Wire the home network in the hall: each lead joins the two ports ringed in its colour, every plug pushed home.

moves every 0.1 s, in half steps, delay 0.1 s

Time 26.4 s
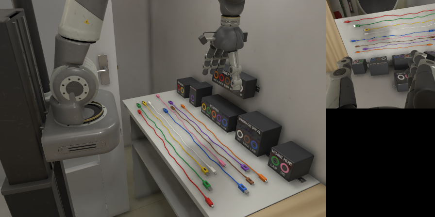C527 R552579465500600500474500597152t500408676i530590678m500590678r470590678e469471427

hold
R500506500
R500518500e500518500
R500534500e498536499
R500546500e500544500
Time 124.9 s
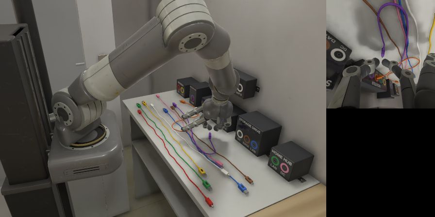C527 R553645486503591542401498511003t500486676i530621660m500512678r470625657e511522390

R502528496502500496500t500505500m500495500
R501518498m500495500
R500508500t500507497i500502498m500491496r500499501
R497504501t500507497i500494505m500493497r500491507
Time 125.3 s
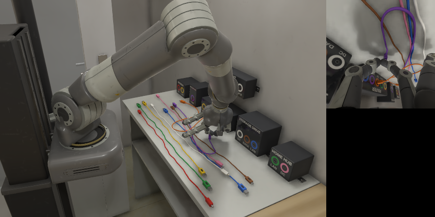C527 R553649486504590542401499511000t500489677i530621660m500508678r470625657e513523390

R495502502t500505498m500496498
R491500500t500504498m500497499
R490498502i500500499r500493505
R490498502t500503498i500501499m500497499r500494504
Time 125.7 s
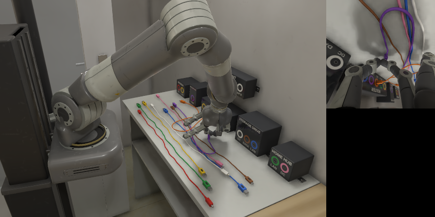C527 R552649486504590542401499511000t500489676i530614666m500509678r470615665e512523391

R488500503
R488500501
R488502501m500497499
R488504501i500504497
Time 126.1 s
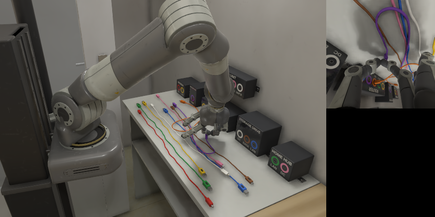C527 R549649486504591542401499511000t500489676i530613667m500509678r470610668e511521392

R488504501t500503499
R488508501m500498499
R490510502
R491512500t500503499m500499500
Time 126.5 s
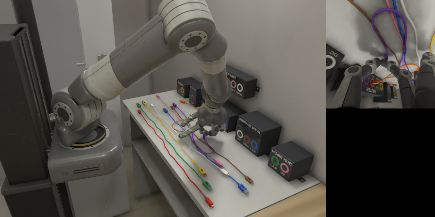C527 R547650487504590542401499511000t500489676i530615665m500508677r470610668e511520393

R493510501
R496508500m500499500
R497506501t500502498
hold
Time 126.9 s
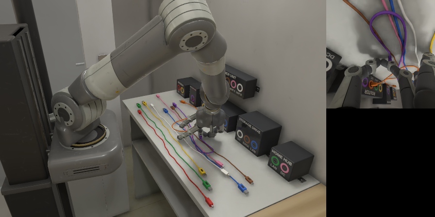C527 R547652487504591542401499511000t500489676i530615665m500509677r470610668e512521393

hold
Rt500502499
hold
hold
R500488500500496500500t500502499i500502498m500500499r500501500
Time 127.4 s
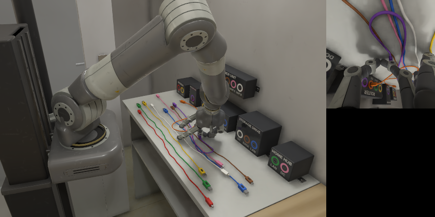C527 R546652487504591542401499511000t500488675i530615665m500509677r470610668e512521394

R498476499500492500500t500496500i500505496m500505500r500506496
R490476502500490500500t500489500m500512501r500511492
R480484504500488500500t500486500m500514501r500512490
R473492506500486500500t500490501i500505496m500510501
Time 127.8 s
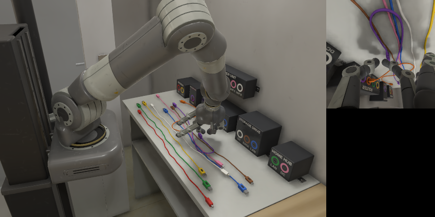C527 R544647487501591542400499504015t500480675i530619662m500519678r470620661e510521390

R472500503500486500500i500505495m500504500r500505496
R479512504500490500500
R486520502500494500500i500505496
R493524501499496502500t500501500m500499500
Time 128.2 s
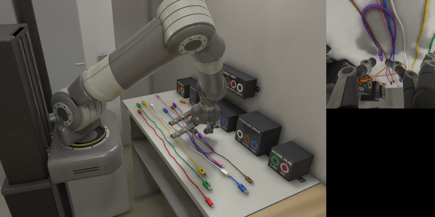C527 R539649488498591542400500496024t500475676i530620661m500522678r470625656e511522390

R498520499
R500512500
Rm500499500
R500500500
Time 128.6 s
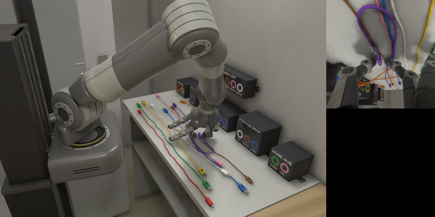C527 R539652488497591542400499495021t500476676i530623658m500521678r470625657e513524391

hold
Rt500504500i500501499m500496500
Rt500505500m500495500
Rt500505500m500495500
Rt500505500i500502498m500495500
Rt500505500m500495500
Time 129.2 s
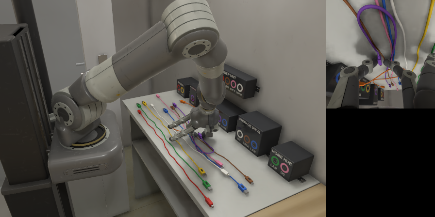C527 R539652488497591542400499495012t500481676i530622659m500516678r470625657e513524391

Rt500505500m500495500
Rt500501499m500498499
Rt500503498i500501499m500494497r500498501
Rt500507497i500498502m500489495r500494505
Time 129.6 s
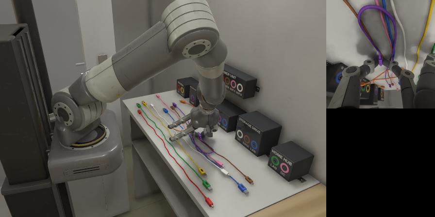C527 R539652488497591542400499495007t500483676i530622660m500514678r470625657e513524391

Rt500508497i500493505m500487495r500493506
Rt500508497i500492506m500488495r500492506
Rt500508497i500492506m500488495r500492506
Ri500497502r500492506
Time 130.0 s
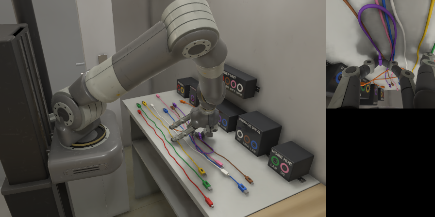C527 R539652488497591542400499495005t500484676i530611668m500513678r470616664e513524391

Ri500499500r500492505
Rr500492505
R502498501i500502499r500492505
R509492500501504498500r500492505
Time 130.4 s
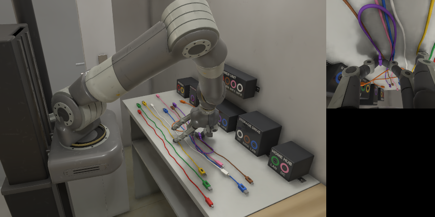C527 R539652488497591542400499495005t500484675i530605672m500513678r470606670e513524391

R517486501501508498500r500492504
R524490500500510500500
R533496500500514500500
R538500499500516500500i500501499r500497501
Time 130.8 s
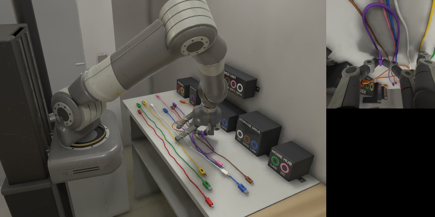C527 R543650488500591542400499501005t500484675i530607671m500513678r470597675e512522392

R536500499500514500500
R526508501500510500500
R517514501500508500500
hold
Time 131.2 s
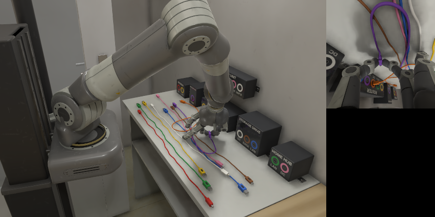C527 R550651488503591542401499511005t500484675i530604673m500513678r470595676e514523394

R503502499501502498500
hold
hold
Ri500505496
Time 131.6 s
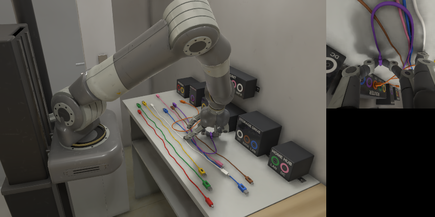C527 R551652488504591542401499512005t500484675i530605672m500513678r470595676e514523394

Rt500505498m500492497r500507497
Rt500499499i500513490m500500499r500520489
Rt500495500i500521484m500506500r500522486
Rt500494500i500520484m500507500r500520486
Rt500495501i500513489m500506501r500513490
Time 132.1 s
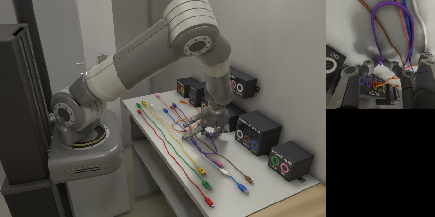C527 R551652488504591542401499512013t500480675i530619662m500517677r470617663e514523394

Ri500505496m500503501
R500496500t500499500i500505496
R500490500i500503497
R500478500m500499500
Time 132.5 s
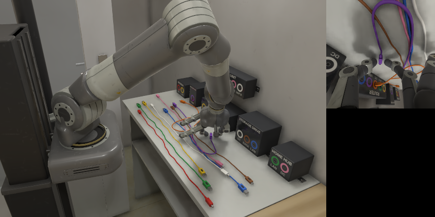C527 R551651488505591542401499512019t500478676i530624658m500520678r470625657e513522394

R500470500
R500472500i500503497
R500478500i500504496
R500488500
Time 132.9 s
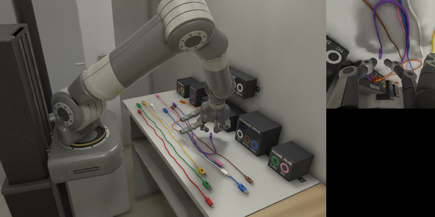C527 R551645488505591542401499513018t500478676i530622660m500519678r470625657e510520392

R500496500
hold
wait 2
R505502498t500504500i500503497m500494500
R511506496500498500500
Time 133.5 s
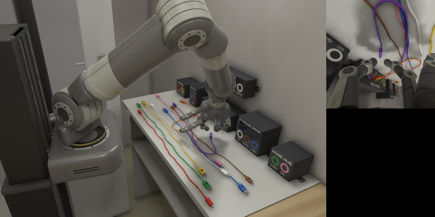C527 R551645488505591542401499512016t500479676i530622660m500518678r470625657e510520392

R512510492t500504500m500494499
R512510492t500504500
R509510495t500502499i500503497m500495498
R506510496t500511496i500501499m500482493r500497503
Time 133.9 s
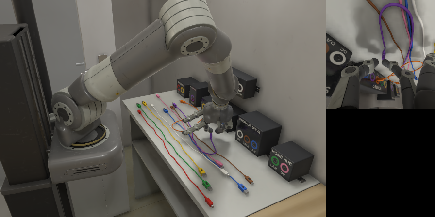C527 R554647486504591542401499512005t500483675i530621660m500512677r470625657e512523390

R503510499t500503499i500504497m500496499r500499500
R500510500t500510496i500501499m500487494r500497502
R500508500t500499502i500504496m500507503r500502498
R500506500
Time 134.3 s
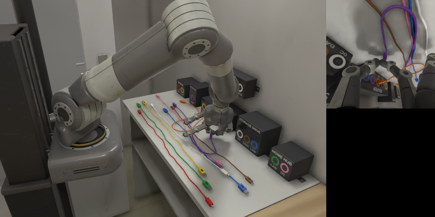C527 R554649486504591542401499512000t500487674i530622659m500507676r470622659e513524391

hold
R498502499m500505502
R496502500m500506502
R493500501
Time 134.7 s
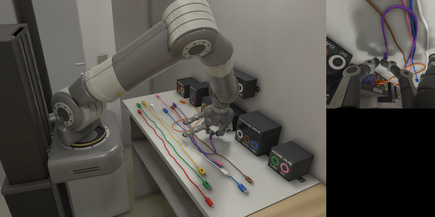C527 R554649486504591542401499512000t500485676i530624657m500509677r470624657e513524391

R491500500m500507503
R490500502m500507503
R491500500
R490502502m500506502
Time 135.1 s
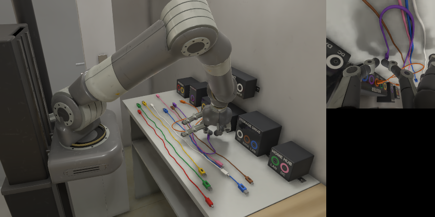C527 R552649486504591542401499512003t500485676i530624657m500512678r470624657e512523391

R490502502
R490502502
hold
Rm500505502
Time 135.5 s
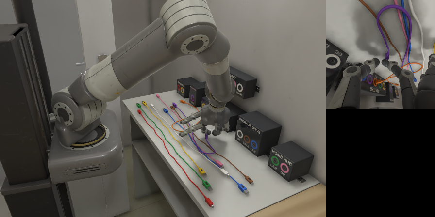C527 R551649487504591542401499512004t500485676i530624657m500512678r470624657e512522392

R498502499
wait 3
R500494500494500504500
R499488502489500510500
R498486505482500516500m500501500
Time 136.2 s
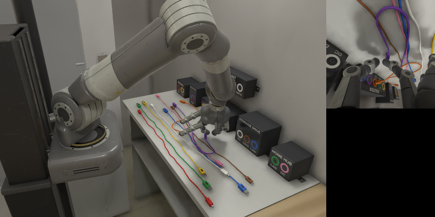C527 R550648487501592538401496512008t500485676i530624657m500516680r470624657e512522393

R495490506475498522500m500497499
R494494508472496523500
R496498509472496523500m500497499
R495500506475496522500
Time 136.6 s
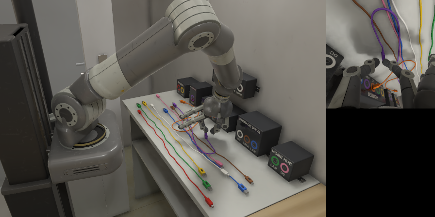C527 R549646488485597520402482512005t500485676i530624657m500514679r470624657e517524405

R492500507478496519500
R493498506486498511500
R497500503493498506500
hold
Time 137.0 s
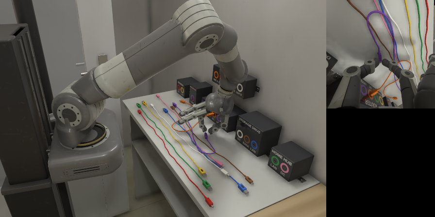C527 R547646489475596509404474512005t500485676i530624657m500513678r470624657e520527412

hold
hold
R500506500498486499500
R502512501496472500500
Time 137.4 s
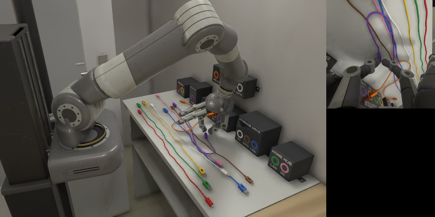C527 R548647488474596507404474508005t500485676i530624657m500513678r470624657e520527413

R501514503497480501500
R500514500
R499512497500498500500
R500508500
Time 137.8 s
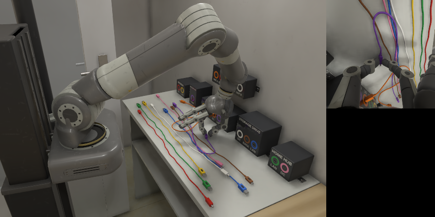C527 R548650488473596503404473499005t500485676i530624657m500513678r470624657e522530416

R499504502
R498504499499500502500
R494502499499500497500
R489500500500502489500
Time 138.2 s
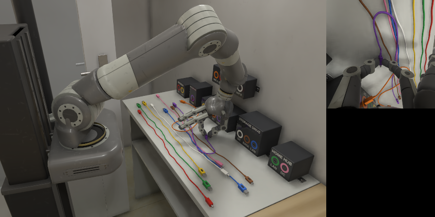C527 R547651489474596503404474499004t500485676i530624657m500513678r470624657e522530416

R485500500499500487500
R487500501499500487500
R491500500501500483500m500499500
R489498500501500478500
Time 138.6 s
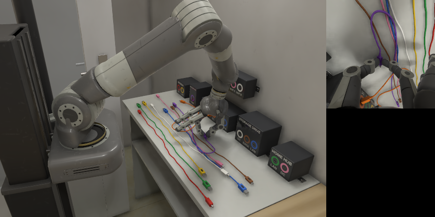C527 R545651489485599503401485499004t500485676i530624657m500513678r470624657e518524416

R489498500501500478500
R493498501501500478500
R496500500500500476500
R494500499500500476500
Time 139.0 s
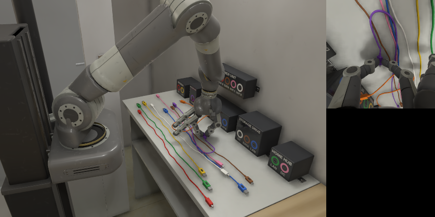C527 R543651489503600504400503499004t500485676i530624657m500512678r470624657e511515420

R492500499500500476500m500501500
R494502499499500478500
R496504500
R497504501
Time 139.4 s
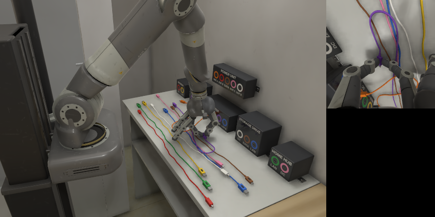C527 R542651489517598503402517499004t500485676i530624657m500513678r470624657e504509426

R503502499
R507500499m500499500
R504500500500500504500
R500500500500500511500
